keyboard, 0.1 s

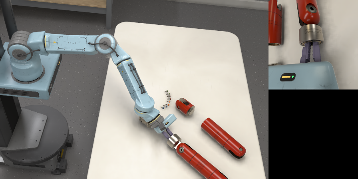R 244 1285 876, 66 51 -55, -73 26 -63, 7. Base. Camera 1317, 5 74 67, 100 -6 0

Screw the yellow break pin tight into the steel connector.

> d1 f1 i5 l6 x4
